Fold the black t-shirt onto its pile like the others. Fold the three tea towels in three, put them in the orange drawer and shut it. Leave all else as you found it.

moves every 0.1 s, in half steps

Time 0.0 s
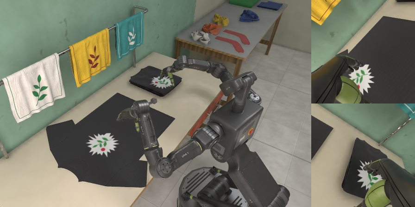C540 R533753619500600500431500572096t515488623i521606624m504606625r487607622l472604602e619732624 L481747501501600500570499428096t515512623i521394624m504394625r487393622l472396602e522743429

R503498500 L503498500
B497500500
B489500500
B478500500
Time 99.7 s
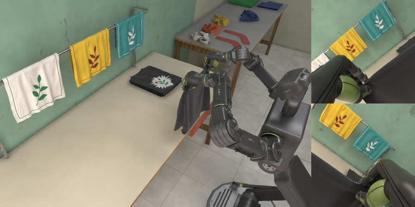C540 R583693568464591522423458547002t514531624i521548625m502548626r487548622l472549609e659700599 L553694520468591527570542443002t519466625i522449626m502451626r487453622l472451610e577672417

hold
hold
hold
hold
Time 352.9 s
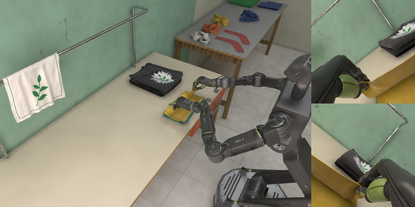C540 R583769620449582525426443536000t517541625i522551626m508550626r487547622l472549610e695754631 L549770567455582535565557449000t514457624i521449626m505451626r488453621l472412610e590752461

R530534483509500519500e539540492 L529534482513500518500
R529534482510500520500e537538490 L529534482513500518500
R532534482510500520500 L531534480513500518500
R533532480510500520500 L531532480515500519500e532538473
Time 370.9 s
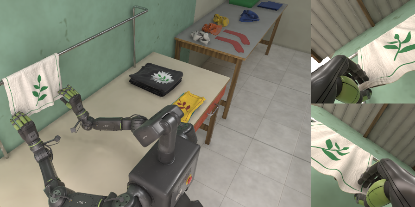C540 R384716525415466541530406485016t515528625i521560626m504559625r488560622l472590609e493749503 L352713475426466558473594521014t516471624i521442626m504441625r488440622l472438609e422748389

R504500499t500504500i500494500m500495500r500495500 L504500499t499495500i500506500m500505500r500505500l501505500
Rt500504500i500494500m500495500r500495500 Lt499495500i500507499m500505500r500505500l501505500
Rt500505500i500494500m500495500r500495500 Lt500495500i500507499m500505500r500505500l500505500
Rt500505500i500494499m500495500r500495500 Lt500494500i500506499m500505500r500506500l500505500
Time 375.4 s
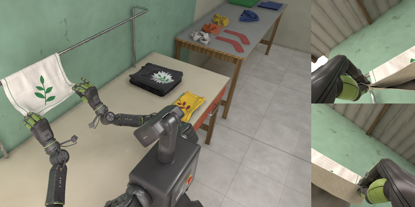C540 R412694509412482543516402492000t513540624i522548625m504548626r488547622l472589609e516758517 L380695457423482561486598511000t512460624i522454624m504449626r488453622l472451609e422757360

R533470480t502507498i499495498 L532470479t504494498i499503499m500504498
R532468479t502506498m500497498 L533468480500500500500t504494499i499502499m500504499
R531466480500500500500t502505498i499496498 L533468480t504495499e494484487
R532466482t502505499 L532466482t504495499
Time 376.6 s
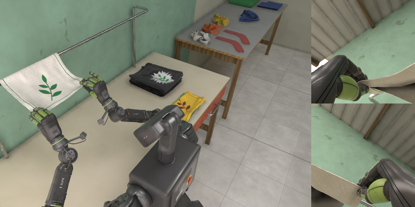C540 R426680501412482543516402492000t513539625i522549625m503549626r488547622l472588609e517753521 L393680448422482561486598511000t512462625i521452625m503449627r488453622l472451609e419751355

hold
hold
hold
hold
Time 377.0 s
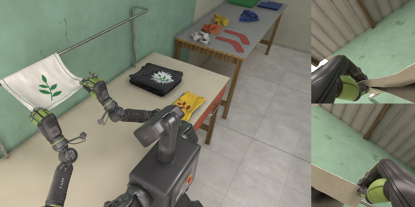C540 R426680501412482543516402492000t513539625i522549625m503549626r488547622l472588609e517753521 L393680448423482561486598511000t512461625i521452625m504449626r488453622l472451609e419751355

hold
hold
hold
hold
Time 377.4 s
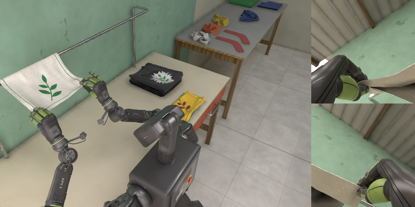C540 R426680501412482543516402492000t513539625i522549625m503549626r488547622l472588609e517753521 L393680448423482561486598511000t512461625i521452625m504449626r488453622l472451609e419751355

hold
hold
hold
hold
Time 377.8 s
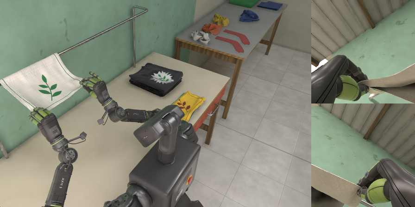C540 R426680501412482543516402492000t513539625i522549625m503549626r488547622l472588609e517753521 L393680448423482561486598511000t512461625i521452625m504449626r488453622l472451609e419751355

hold
hold
hold
R506496497 L504496496
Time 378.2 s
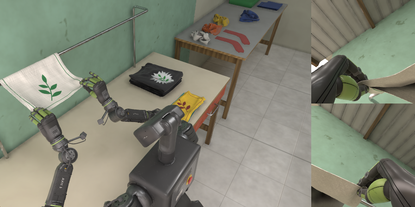C540 R426680501412482543516402492000t513539625i522549625m503549626r488547622l472588609e517753521 L393680448423482561486598511000t512461625i521452625m504449626r488453622l472451609e419751355

R507498496 L507496496
R512498495e505494506 L510498493
R513500494 L513500494
R512498492 L513500491
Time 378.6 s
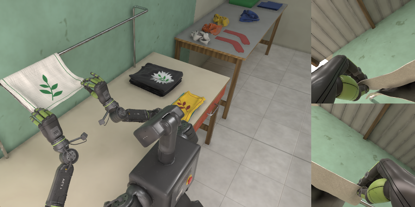C540 R427680500412482543516402492000t513539625i522549625m503549626r488547622l472588609e519752522 L394681448423482561486598511000t512461625i521452625m504449626r488453622l472451609e419751354

R512498492 L512500492
R510498493 L510498493
R507498496 L507498496
R506498497
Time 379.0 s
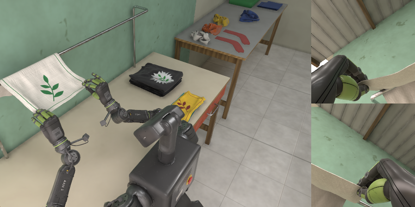C540 R429680499412482543516402492000t513539625i522549625m503549626r488547622l472588609e519753522 L396681446422482561486598511000t512461625i521452625m504449626r488453622l472451609e420751353

hold
hold
hold
hold
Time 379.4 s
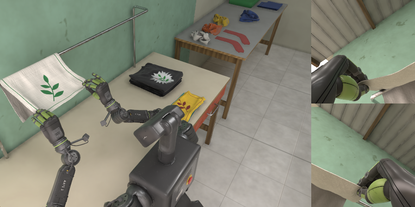C540 R429680499412482543516402492000t513539625i522549625m503549626r488547622l472588609e519753522 L396681446422482561486598511000t512461625i521452625m504449626r488453622l472451609e420751353

hold
hold
hold
hold
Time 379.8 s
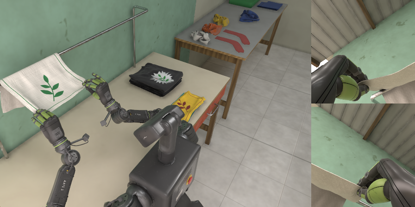C540 R429680499412482543516402492000t513539625i522549625m503549626r488547622l472588609e519753522 L396681446423482561486598511000t512461625i521452625m504449626r488453622l472451609e420751353

hold
hold
hold
hold
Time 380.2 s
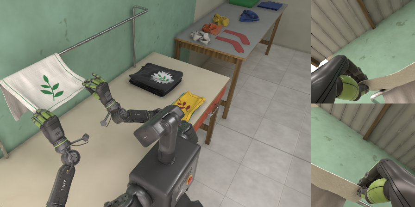C540 R429680499412482543516402492000t513539625i522549625m503549626r488547622l472588609e519753522 L396681446423482561486598511000t512461625i521452625m504449626r488453622l472451609e420751353

hold
hold
hold
hold
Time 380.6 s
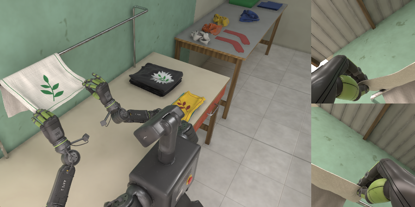C540 R429680499412482543516402492000t513539625i522549625m503549626r488547622l472588609e519753522 L396681446423482561486598511000t512461625i521452625m504449626r488453622l472451609e420751353

hold
hold
hold
hold
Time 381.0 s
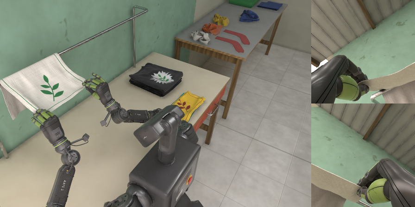C540 R429680499412482543516402492000t513539625i522549625m503549626r488547622l472588609e519753522 L396681446423482561486598511000t512461625i521452625m504449626r488453622l472451609e420751353

hold
hold
hold
hold
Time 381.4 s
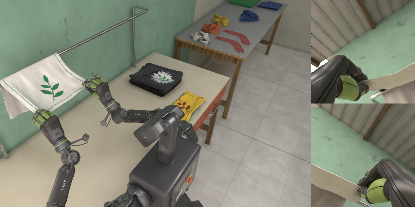C540 R429680499412482543516402492000t513539625i522549625m503549626r488547622l472588609e519753522 L396681446423482561486598511000t512461625i521452625m504449626r488453622l472451609e420751353

hold
hold
hold
hold
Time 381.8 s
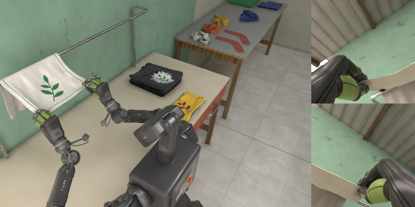C540 R429680499412482543516402492000t513539625i522549625m503549626r488547622l472588609e519753522 L396681446423482561486598511000t512461625i521452625m504449626r488453622l472451609e420751353

hold
hold
hold
hold
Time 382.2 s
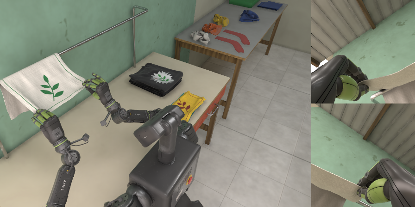C540 R429680499412482543516402492000t513539625i522549625m503549626r488547622l472588609e519753522 L396681446423482561486598511000t512461625i521452625m504449626r488453622l472451609e420751353

hold
hold
hold
hold
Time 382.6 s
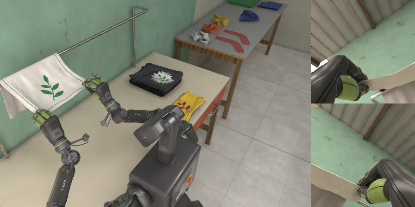C540 R429680499412482543516402492000t513539625i522549625m503549626r488547622l472588609e519753522 L396681446423482561486598511000t512461625i521452625m504449626r488453622l472451609e420751353

hold
hold
R501482501497500494500 L503482500496500496500e490476501
R501462504494500487500t503513495i499492497m501495497l500499500 L501462501492500488500t504487496i499507498m501506498
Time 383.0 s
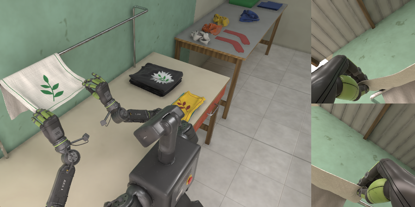C540 R429679499411484544514401493000t513539625i522549625m503549626r488547622l472588609e518751522 L396680447422484561488599510000t512461625i521452625m504449626r488453622l472451609e419749353

R500440506491500481500t505525489i498486493m502491495 L499442501488500484500t505475489i498513494m501509495
R495428510490500477500t507537480i497479489m502488493l500498500e475416517 L494428505484500479500t507464481i497520490m501512493
R490424509488500475500t507538480i497479489m501487493l500498500e471406513 L490424509483500478500t508462480m501512493
R485424511487500474500i498478489e474404507 L488424511483500478500
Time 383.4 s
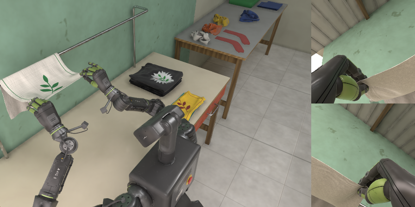C540 R427665501410502544498400501000t513541624i521549625m504549626r488547622l472586609e513735526 L394666448421502562502600499000t512460624i521453625m505450626r488453622l472451609e414733357

R480426513487500474500t507536480l500498500 L480426513483500478500i497520489
R477428516488500475500 L475428514483500478500t507464480m498512493
R478442515490500480500l500498500 L478442515487500482500
R483458511492500485500l500498500 L485456511491502487500
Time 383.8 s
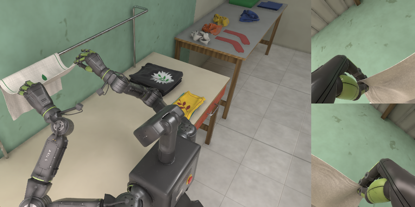C540 R422652504413522543480403510000t514542624i522548625m506549627r488547622l472583609e508716524 L389653451423522560517598487000t513459624i521452625m508449626r488453622l472451609e412715362

R491476505 L491476505
Rl500498500 L500490500499500499500e501488499
hold
R503498500l500498500
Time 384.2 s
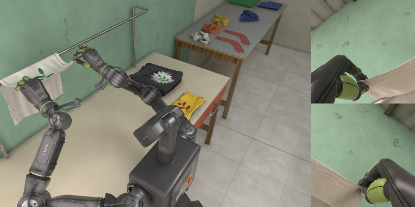C540 R421649505413526543477403511000t514542624i522548625m506549627r488547622l472581609e506713523 L388650452424526560520597484000t513459624i521452625m508449626r488453622l472451609e413711363

L501498499
Rl500498500 B494499500
B484499500
Rl500498500 B472498499
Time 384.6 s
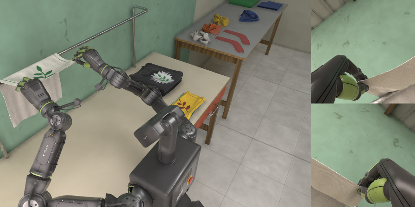C540 R422650504413526543476404512000t514542624i522548625m506549627r488547622l472579609e509713522 L389651452424526560521596484000t513459624i521452625m508449626r488453622l472451609e415711362

B462497499
Rl500498500 B453496499
B445496499
Rl501498500 B440495498
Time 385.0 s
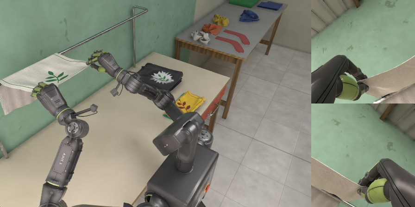C540 R442649495413525543477403511000t514542624i522548625m506549627r488547622l472577609e527713513 L408650442424526560520597484000t513459624i521452625m508449626r488453622l472451609e433711353

Rl501498500 B436495498
B436495498
Rl500498500 B436495498
B439495499
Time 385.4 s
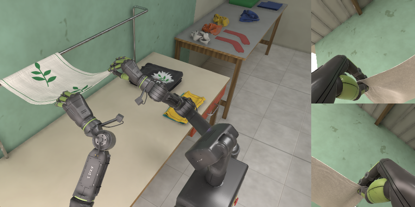C540 R468649482414525544477403511000t514542624i522548625m506549627r488547622l473575609e553713500 L434650430425526561520597484000t513459624i521452625m508449626r488453622l472451609e458711341

B443496499
Rl500498500 B450496499
B457496498
B467497499
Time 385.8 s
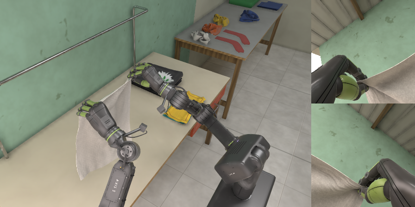C540 R489649472414525544477403512000t514542624i522548625m506549627r488547622l473573609e574714489 L455650419425526561520597484000t513459624i521452625m508449626r488453622l472451609e478711331

Rl500498500 B477498499
B489499500
Rl500498500 B498498500
Rl500498500 B501495500
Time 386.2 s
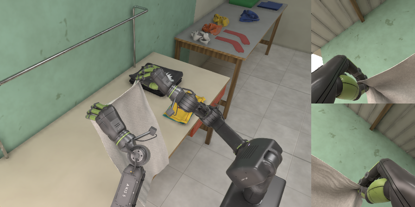C540 R495649469414525544477403511000t514542624i522548625m506549627r488547622l472571609e580714487 L461650417425526561520597484000t513459624i521452625m508449626r488453622l472451609e484711328

Rl500498500 B500489500
Rl500498500 B499482500
Rl500498500 B498476500
Rl500498500 B498471500
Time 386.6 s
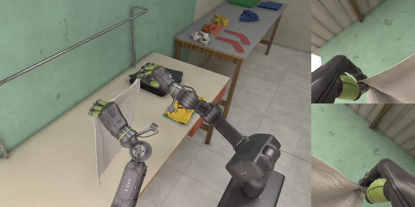C540 R497649475414526544477403511000t514542624i522548625m506549627r488547622l472568609e584713493 L464650423425526561520597484000t513459624i521452625m508449626r488453622l472451609e488711334

Rl500498500 B498465501
Rl500498500 B498461501
Rl500498500 B498457501
Rl500498500 B498452500
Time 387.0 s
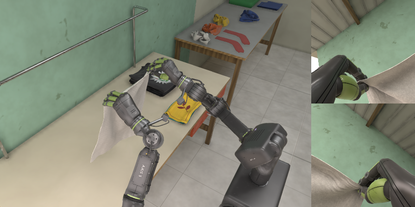C540 R507649489414526544477403512000t514542624i522548625m506549627r488547622l472566609e593713506 L473650436425526561520597484000t513459624i521452625m508449626r488453622l472451609e497711347

Rl500498500 B498447500
Rl500498500 B497444500
Rl501498500 B497441501
Rl501498500 B497438501
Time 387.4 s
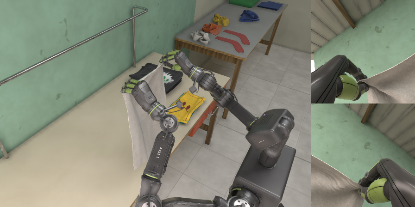C540 R521649509414526544477403512000t514542624i522548625m506549627r488547622l472564609e607713526 L488650457425526561520597484000t513459624i521452625m508449626r488453622l472451609e512711367

Rl500498499 B497435501
Rl500498499 B497434501
B496433501
B496432501
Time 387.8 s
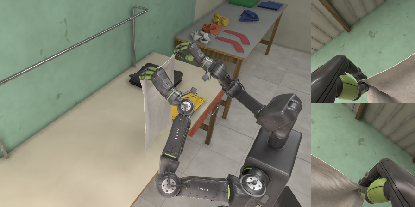C540 R538649533414526543477403512000t514542624i522548625m506549627r488547622l472561608e624713550 L504650480425526560520597484000t513459624i521452625m508449626r488453622l472451609e529711391

B497432500
B497432500
B497432501
B497433501
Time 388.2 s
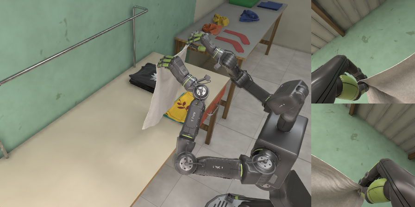C540 R555649557414526543477403511000t514542624i522548625m506549627r488547622l473561608e641713575 L522650505425526560520597484000t513459624i521452625m508449626r488453622l472451609e546711415

B497435501
B497437501
B497440501
B497443500
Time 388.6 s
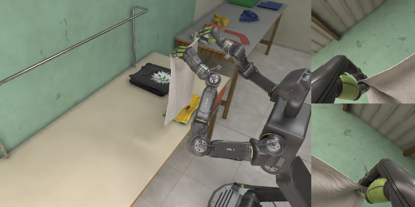C540 R571649580413526543477403512000t514542624i522548625m506549627r488547622l473561608e656713598 L538650528424526560520597484000t513459624i521452625m508449626r488453622l472451609e562711438

B497446500
B497450501
B498455501
B498459500
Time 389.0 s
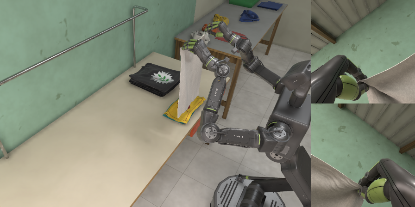C540 R584649599413526543477403512000t514542624i522548625m506549627r488547622l473561608e669713616 L551650546424526560520597484000t513459624i521452625m508449626r488453622l472451609e575711456

B498463500
B498469500
B499475501
B499480500
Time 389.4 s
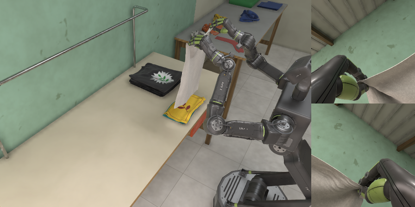C540 R592649610413526543477403512000t514542624i522548625m506549627r488547622l472561608e677713628 L559650558424526560520597484000t513459624i521452625m508449626r488453622l472451609e583711468

B499485500
B500491500
hold
hold
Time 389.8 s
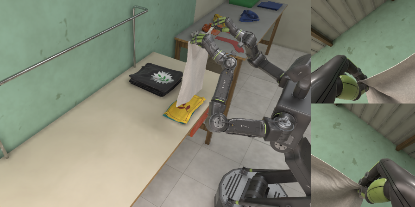C540 R594649614413526543477403511000t514542624i522548625m506549627r488547622l473561608e679713632 L561650561424526560520597484000t513459624i521452625m508449626r488453622l472451609e586711471

hold
hold
hold
hold
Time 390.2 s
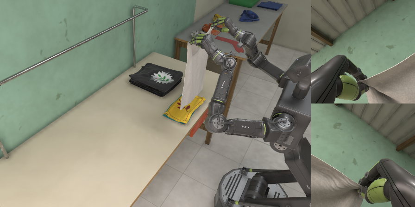C540 R594649613413526543477403511000t514542624i522548625m506549627r488547622l473561608e679713631 L561650560424526560520597484000t513459624i521452625m508449626r488453622l472451609e586711471

hold
hold
hold
hold
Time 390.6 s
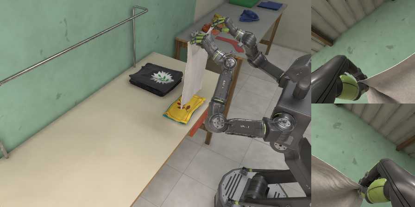C540 R594649613413526543477403511000t514542624i522548625m506549627r488547622l473561608e679713632 L561650561424526560520597484000t513459624i521452625m508449626r488453622l472451609e586711471

hold
hold
hold
hold
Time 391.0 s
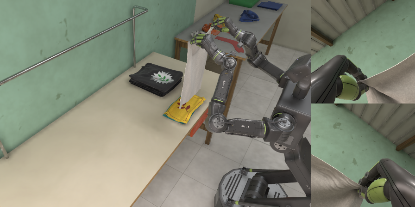C540 R594649613413526543477403511000t514542624i522548625m506549627r488547622l473561608e679713632 L561650561424526560520597484000t513459624i521452625m508449626r488453622l472451609e586711471

hold
hold
hold
hold
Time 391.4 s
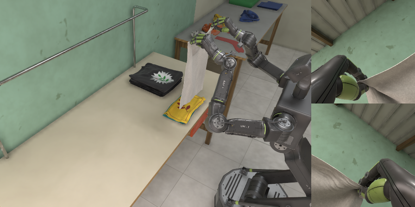C540 R594649613413526543477403511000t514542624i522548625m506549627r488547622l473561608e679713632 L561650561424526560520597484000t513459624i521452625m508449626r488453622l472451609e586711471

hold
hold
hold
hold
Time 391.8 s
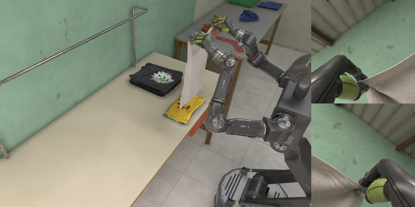C540 R594649613413526543477403511000t514542624i522548625m506549627r488547622l473561608e679713632 L561650561424526560520597484000t513459624i521452625m508449626r488453622l472451609e586711471

hold
hold
hold
hold
hold
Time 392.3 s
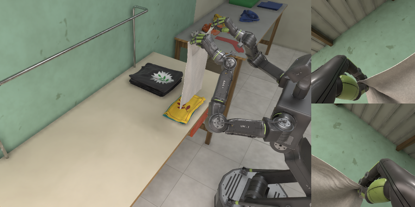C540 R594649613413526543477403511000t514542624i522548625m506549627r488547622l473561608e679713632 L561650561424526560520597484000t513459624i521452625m508449626r488453622l472451609e586711471

R494498505499500499500 L494500505499500499500
R485500513499500496500 L484506512497500497500
R475502520497500494500 L474512519495500494500
R468506524495500491500 L466516523495500491500
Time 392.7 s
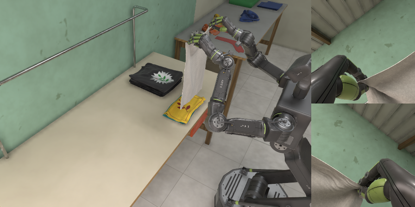C540 R590650616414529543474404513000t514542624i522548625m506549627r488547622l473561608e679713631 L557652563425529559523596482000t513459624i521452625m508449626r488453622l472451609e586711473

R463510525495500491500 L464518522495500491500
R465510524496500490500 L465520524493500493500
R468514524495500488500 L466522523492500491500
R469516523493500490500 L466524523492500491500
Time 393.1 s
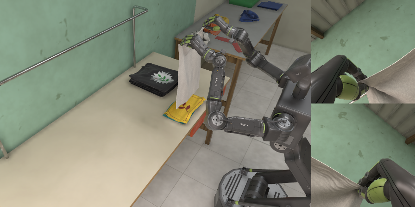C540 R582653622417538541466407516000t514542624i522548625m506549627r488547622l473561608e676712629 L549657569427537557529593477000t513459624i521452625m508449626r488453622l472451609e586712476

R468520521493500490500 L468524521493500490500e501498510
R468522521496500490500 L468526521493500490500e501496510
R469524520496500490500 L468526518493500493500
R471530518495500488500 L471532518492500491500
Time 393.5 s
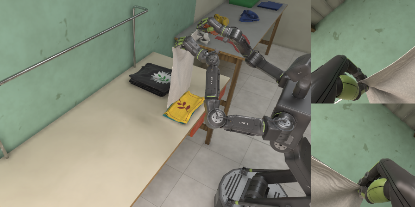C540 R574659627420546540459411520000t514543624i522548625m506550627r488547622l473561608e674711627 L541664573430545555536589472000t513458624i522452625m508449627r488453622l472451609e586711479

R478536515494500487500 L478536515492500488500
R488540508494500487500 L487536509491500487500
R504540499492500485500e507506505 L503538500488500487500
R517538489492500483500e508502506 L517536489488500484500
